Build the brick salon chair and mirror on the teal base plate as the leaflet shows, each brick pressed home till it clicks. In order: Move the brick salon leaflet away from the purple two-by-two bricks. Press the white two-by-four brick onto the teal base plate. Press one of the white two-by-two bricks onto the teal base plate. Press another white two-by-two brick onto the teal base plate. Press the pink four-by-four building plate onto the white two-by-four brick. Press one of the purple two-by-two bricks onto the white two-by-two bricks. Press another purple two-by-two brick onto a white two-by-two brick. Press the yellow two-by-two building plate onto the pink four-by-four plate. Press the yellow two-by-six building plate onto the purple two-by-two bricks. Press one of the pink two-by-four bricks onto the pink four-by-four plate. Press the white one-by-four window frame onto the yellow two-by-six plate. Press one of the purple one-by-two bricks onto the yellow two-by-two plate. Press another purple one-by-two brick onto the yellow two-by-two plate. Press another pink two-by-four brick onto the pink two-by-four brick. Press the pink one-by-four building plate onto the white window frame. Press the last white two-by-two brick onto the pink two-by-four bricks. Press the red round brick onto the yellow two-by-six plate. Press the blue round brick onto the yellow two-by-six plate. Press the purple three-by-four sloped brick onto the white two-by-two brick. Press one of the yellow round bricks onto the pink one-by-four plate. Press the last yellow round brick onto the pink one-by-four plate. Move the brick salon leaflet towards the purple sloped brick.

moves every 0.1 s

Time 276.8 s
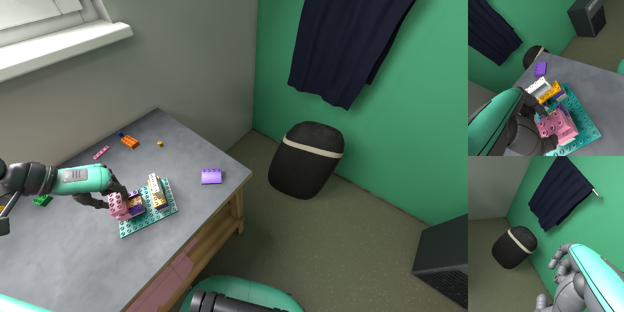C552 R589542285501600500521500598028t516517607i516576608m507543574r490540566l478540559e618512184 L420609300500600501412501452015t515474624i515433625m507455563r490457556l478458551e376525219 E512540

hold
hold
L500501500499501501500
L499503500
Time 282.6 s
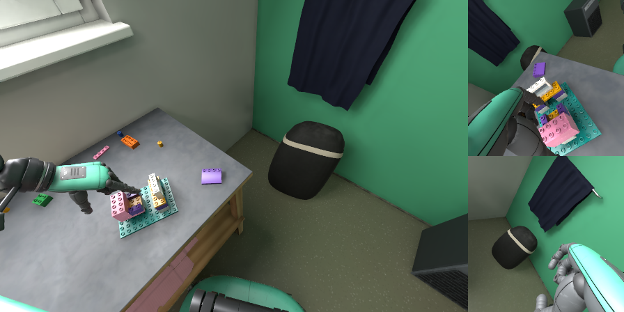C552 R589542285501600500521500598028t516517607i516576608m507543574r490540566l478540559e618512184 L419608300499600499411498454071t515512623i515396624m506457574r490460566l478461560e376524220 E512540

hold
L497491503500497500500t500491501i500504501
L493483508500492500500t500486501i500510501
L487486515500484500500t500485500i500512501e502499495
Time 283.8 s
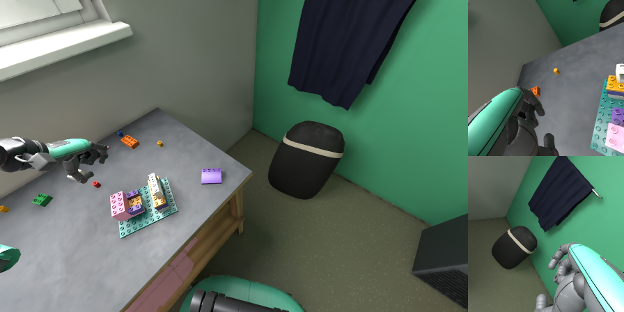C552 R589542285501600500521500598028t516517607i516576608m507543574r490540566l478540559e618512184 L399606324501600498482498402017t517476607i517431608m506457574r490460566l478461560e375518227 E512540

L478507525501472501500i500503500
L478506525501472501500
L478506525501472501500t501497500
L478506525501471501500t500499499i500503499
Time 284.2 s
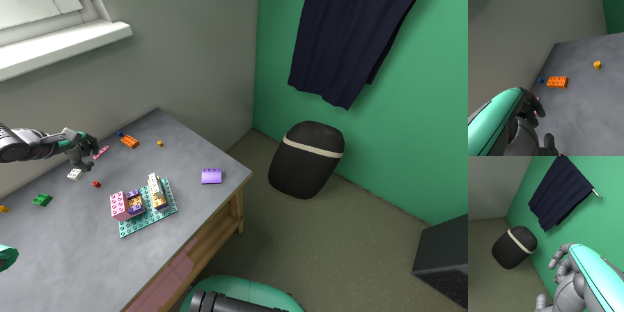C552 R589542285501600500521500598028t516517607i516576608m507543574r490540566l478540559e618512184 L390609334501600499523499403016t517475607i517432608m506457574r490460566l478461560e374524235 E512540

L478506525500471501500t500495498i501506498m500500498r500499498l501499498
L478506525500472501500t500500499i500501500m500499500r500499500l501500500
L478507525500472501500t501499501i500498501
L479507525501472501500t500500501m500500501r500500501l500500501
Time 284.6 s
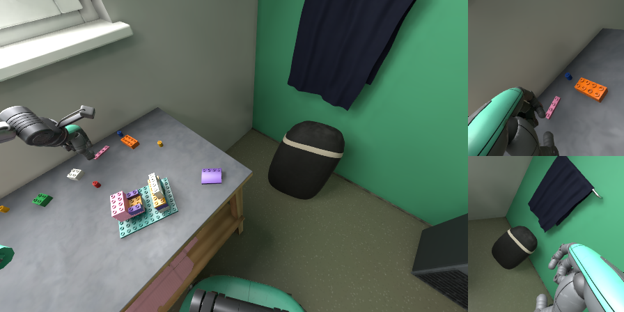C552 R589542285501600500521500598028t516517607i516576608m507543574r490540566l478540559e618512184 L380612345502600500561499421014t517474606i518433608m506456574r490459566l479461559e374531247 E512540

L479508525500472502500
L480509524500472502500
L482511522500474501500
L486515516500481501500
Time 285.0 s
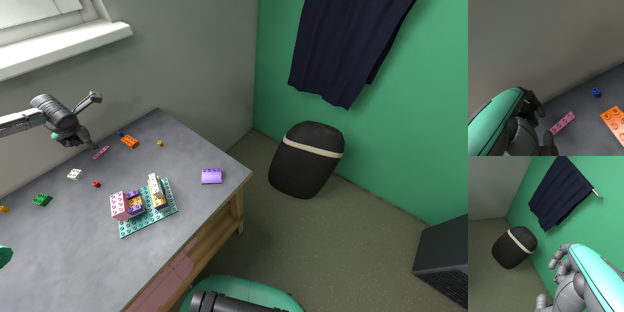C552 R589542285501600500521500598028t516517607i516576608m507543574r490540566l478540559e618512184 L372616355501600501587499451014t517473606i518433608m506457574r490459566l479461560e377539261 E512540

L491517510500488501500
L495511505500494501500
hold
hold
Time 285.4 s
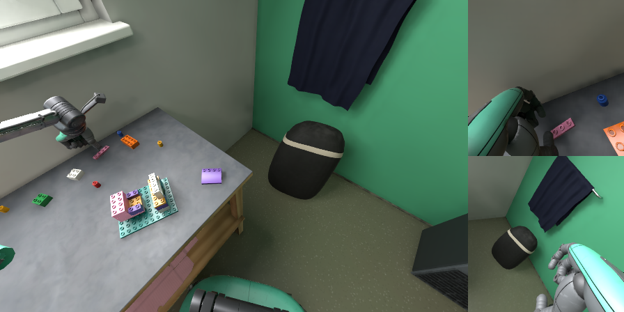C552 R589542285501600500521500598028t516517607i516576608m507543574r490540566l478540559e618512184 L370620357500600500591500458014t517473606i518433608m506457574r490459566l479461560e380543266 E512540

L500500499
L500502499
L501508500500499500500
L501514500
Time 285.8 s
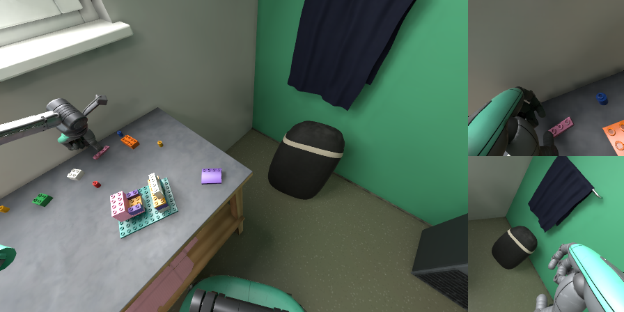C552 R589542285501600500521500598028t516517607i516576608m507543574r490540566l478540559e618512184 L370622357500600501591500459014t517473606i518433608m506457574r490459566l479461560e380543267 E512540

L501519499
L501521499
L500519500
L500514500e503502505
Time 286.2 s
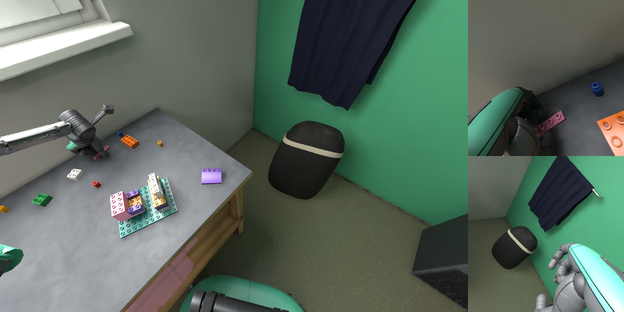C552 R589542285501600500521500598028t516517607i516576608m507543574r490540566l478540559e618512184 L370631357500600500591500458014t517473606i518433608m506457574r490459566l479461560e382546269 E512540

L500507500
hold
L500502499499500500500
Li499499501
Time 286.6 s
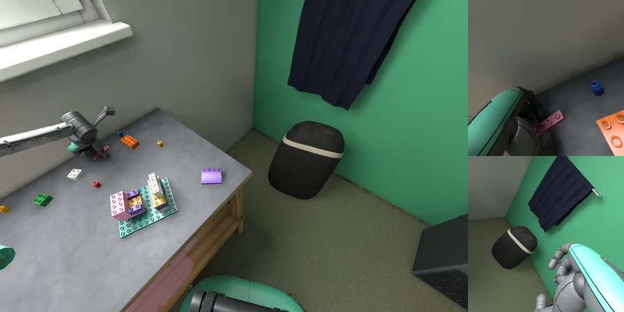C552 R589542285500600500521500598028t516517607i516576608m507543574r490540566l478540559e618512185 L370631357500600500591500459013t517473606i518433607m506457574r490459566l479461560e382546270 E512540

hold
hold
L500500500
L500497500t501501501
hold
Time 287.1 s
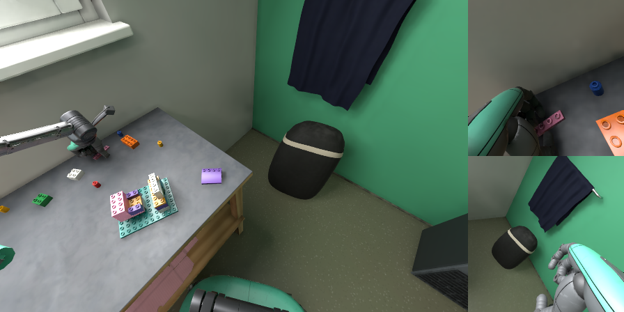C552 R589542285501600500521500598028t516517607i516576608m507543574r490540566l478540559e618512184 L370631357500600500591500459014t517474607i517432608m506457574r490459566l479461560e382546269 E512540

L500498500
Lt500497500i500503500
Lt500494500i501505500
Li501505500
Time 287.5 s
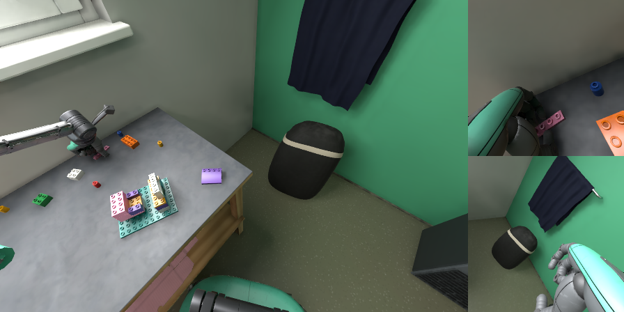C552 R589542285501600500521500598028t516517607i516576608m507543574r490540566l478540559e618512184 L370631357500600500591500459009t518470607i518436608m506457574r490459566l479461560e382546269 E512540

Li501506500
Li500506500
Li500506499
Lt500498499i501506499
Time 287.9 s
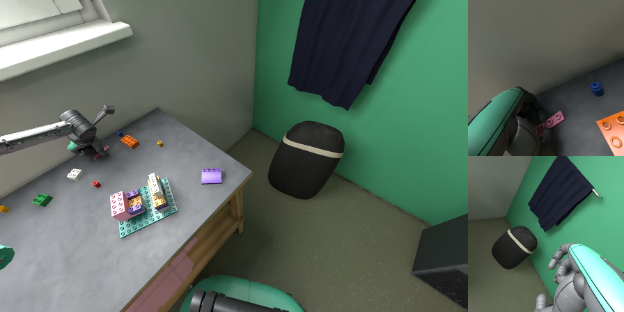C552 R589542285501600500521500598028t516517607i516576608m507543574r490540566l478540559e618512184 L370630357500600500591500459004t518468607i518441608m506457574r490459566l479461560e382546269 E512540

Lt500500499i500502499
Lt501497498i501503498m500500498r500500498l500500498
Lt500497498m500500497r500500497
Lt500495498i501505498m500500497l501500497
Li501507497m500500497r500500497
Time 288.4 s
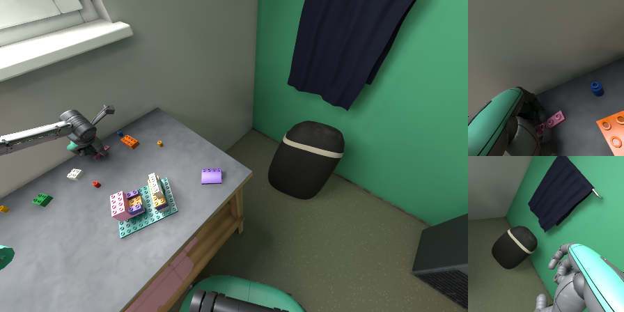C552 R589542285501600500521500598028t516517607i516576608m507543574r490540566l478540559e618512184 L370630357500600500591500459004t518468607i519441608m506457571r490459563l479461557e382546269 E512540

Lt500495498m500500497r500500497l501499498
Lt500495497m500500497r500500497l500500498
hold
Lm500500497r500500497l500500498
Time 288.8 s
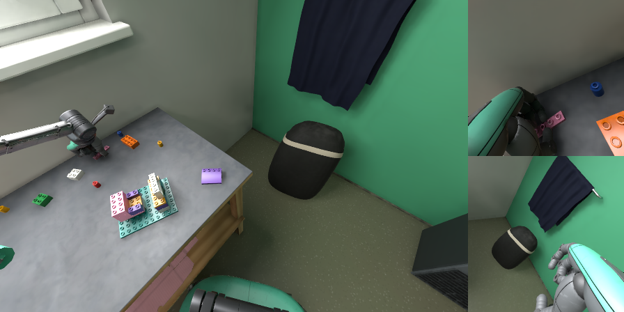C552 R589542285501600500521500598028t516517607i516576608m507543574r490540566l478540559e618512184 L370630357500600500591500459003t518468607i518441609m506457568r490460560l479461555e382546269 E512540

L500497499
L500494499m500500497r500499497l500499498
L500491500
L501490500m500499498l500499498
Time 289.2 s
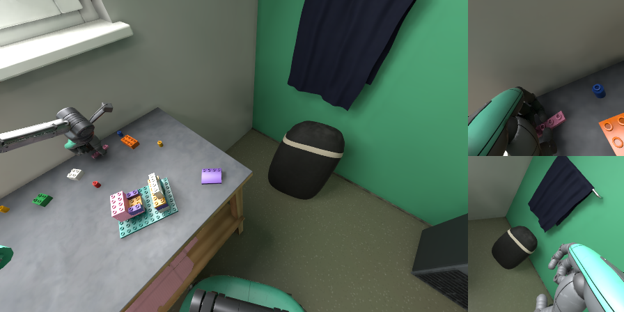C552 R589542285501600500521500598028t516517607i516576608m507543574r490540566l478540559e618512184 L370628357500600500591500459004t518467607i518441609m506457564r490459557l479459552e381545269 E512540

L501488500r499499499
L501488500
L500493500
L500498499m500499499r500499499l500499500
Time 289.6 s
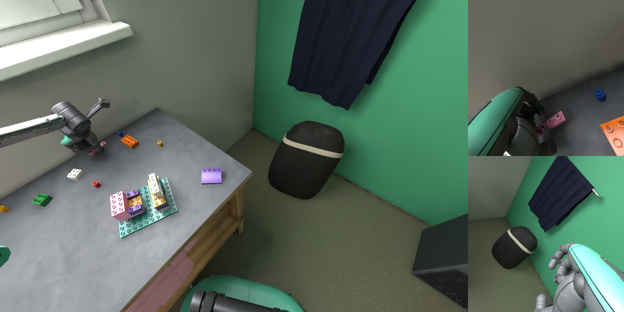C552 R589542285501600500521500598028t516517607i516576608m507543574r490540566l478540559e618512184 L371624357500600500591500459004t518467607i518441609m506455563r490458556l478459551e381544267 E512540

hold
L500500500
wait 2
Le500505498
hold
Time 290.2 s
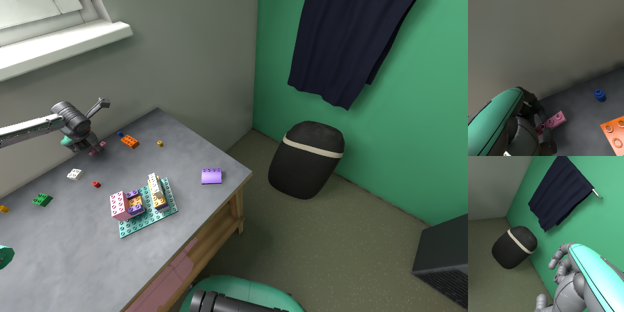C552 R589542285501600500521500598028t516517607i516576608m507543574r490540566l478540559e618512184 L371624357500600500591500459004t518467607i518441609m506455562r490457556l478458551e380545267 E512540

Le500508497
hold
Le500509497
Le500511496
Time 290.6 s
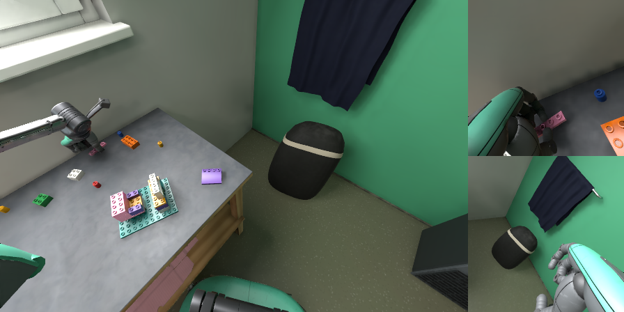C552 R589542285501600500521500598028t516517607i516576608m507543574r490540566l478540559e618512185 L371624357500600500591500459004t518467607i518441609m506455562r490457556l478458551e381548266 E512540

Le501512497
L500499501e501511497
Le501511496
L501500500e502514496
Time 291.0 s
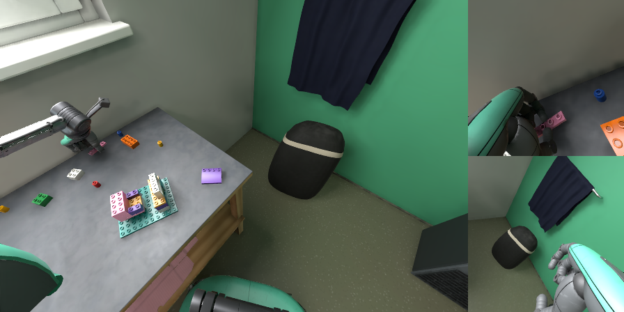C552 R589542285500600500521500598028t516517607i516576608m507543574r490540566l478540559e618512185 L371624357500600500591500459004t518467607i518441609m506455562r490457556l478458551e381552264 E512540

Le503515495
Le504518495
Le505519495
hold
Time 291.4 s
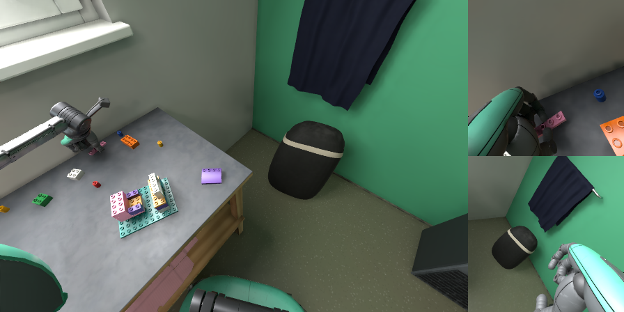C552 R589542285501600500521500598028t516517607i516576608m507543574r490540566l478540559e618512185 L371624357500600500591500459004t518467607i518441609m506455562r490457556l478458551e382560262 E512540

hold
hold
L500498500
L503490498500503500500
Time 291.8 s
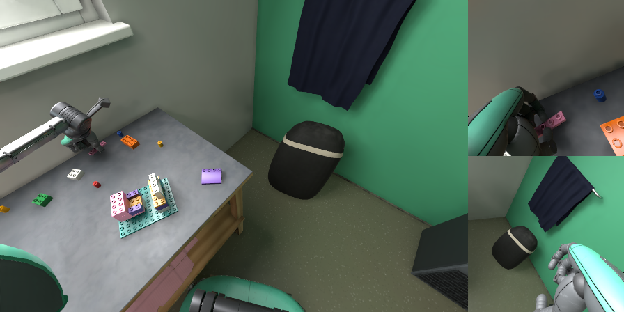C552 R589542285501600500521500598028t516517607i516576608m507543574r490540566l478540559e618512184 L371624357500600500591500458004t518467607i518441609m506455562r490457556l478458551e383561262 E512540

L507483495500507500500
L514482490500514500500
L521484486500520500500
L525488486500523500500
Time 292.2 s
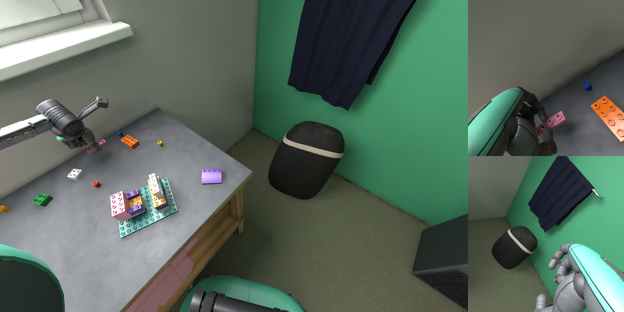C552 R589542285501600500521500598028t516517607i516576608m507543574r490540566l478540559e618512185 L378616352499600501579501438004t518467607i518441609m506455562r490457556l478458551e377546258 E512540

L527492486500523499500
L527493484499523498500
L526492482499524499500
L527492481499525499500
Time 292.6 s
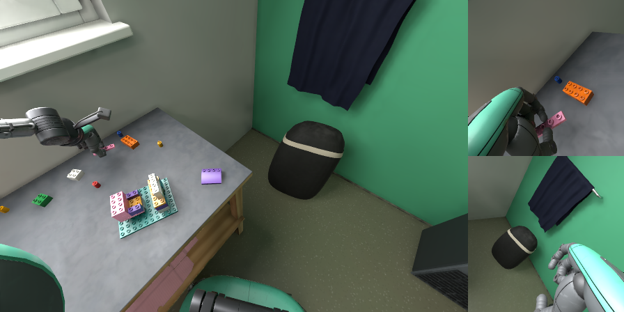C552 R589542285501600500521500598028t516517607i516576608m507543574r490540566l478540559e618512184 L389613346499600500552501414004t518467607i518441609m506455562r490457556l478458551e379517259 E512540

L527492481500525499500
L528492482500526499500
L528492482499526499500
L528493482499526499500
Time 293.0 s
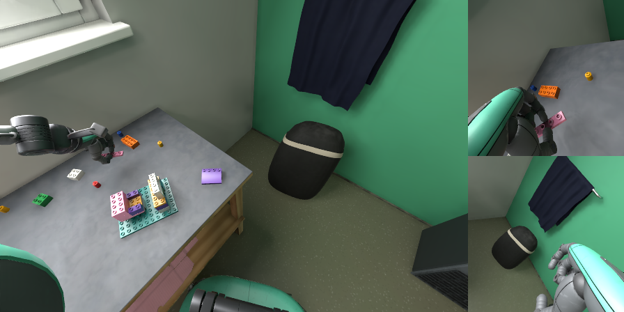C552 R589542285501600500521500598028t516517607i516576608m507543574r490540566l478540559e618512185 L402610338500600500515500401004t518467607i518441609m506455562r490457556l478458551e382505256 E512540

L528493482500526499500
L529492482500525499500
L528492482500525500500
L528493483500526500500
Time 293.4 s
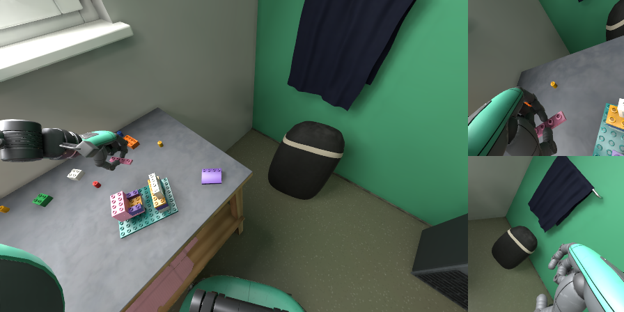C552 R589542285501600500521500598028t516517607i516576608m507543574r490540566l478540559e618512185 L414607330499600500477500403004t518467607i518441609m506455562r490457556l478458551e386497254 E512540

L528493483500526499500
L529493482499525499500
L528492483499525499500
L528493483500526499500
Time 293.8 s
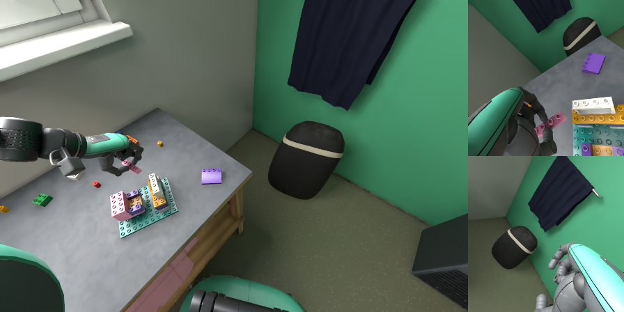C552 R589542285501600500521500598028t516517607i516576608m507543574r490540566l478540559e618512185 L425604323500600500446500416004t518467607i518441609m506455562r490457556l478458551e392490256 E512540

L528493483500526499500
L528495482500525500500
L528497483500524500500
L523503486499520499500
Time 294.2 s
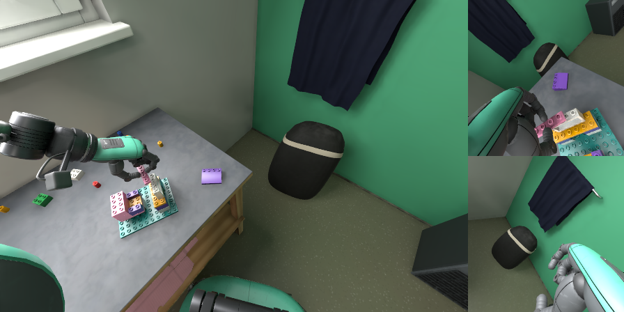C552 R589542285501600500521500598028t516517607i516576608m507543574r490540566l478540559e618512185 L439602315500600500416500446004t518467607i518441609m506455562r490457556l478458551e397486259 E512540

L515510490499514499500
L508510495500507499500
L503505498500502500500
hold
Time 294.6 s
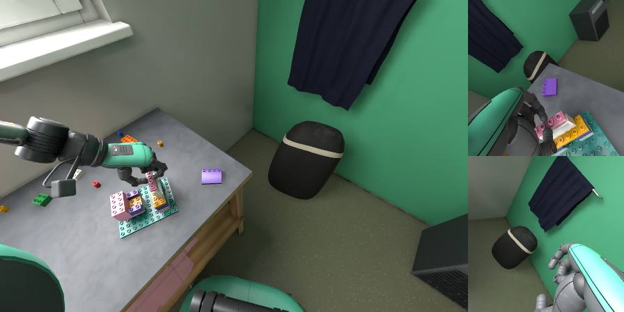C552 R589542285501600500521500598028t516517607i516576608m507543574r490540566l478540559e618512184 L442605313500600500411500454004t518467607i518441609m506455562r490457556l478458551e397488263 E512540

hold
hold
L500500501500501499500
L500501501499501499500
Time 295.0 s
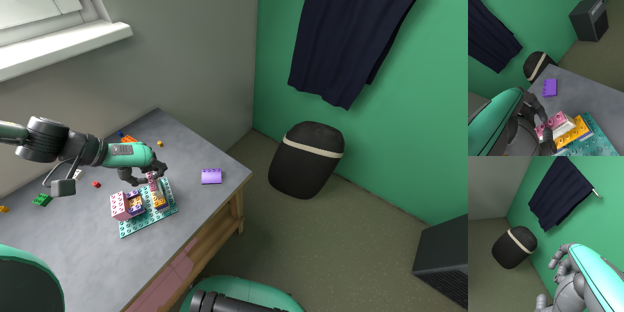C552 R589542285501600500521500598028t516517607i516576608m507543574r490540566l478540559e618512185 L442605313501600500411500455004t518467607i518441609m506455562r490457556l478458551e396489263 E512540

L501502501
L501503501498500500500
L500503500
L500503500
